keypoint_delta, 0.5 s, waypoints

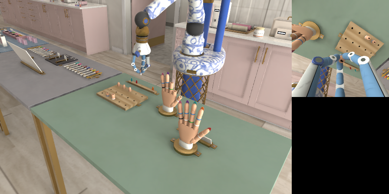R -17 427 1050, -2 100 0, -74 -2 68, 10, tips 0 -10 145, 13 7 146, -13 6 147. Base. Camera 622, 1 49 87, 100 -2 0

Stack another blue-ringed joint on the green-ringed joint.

R584444441498499507512500494t500512493i479490487m524493486 B500500500
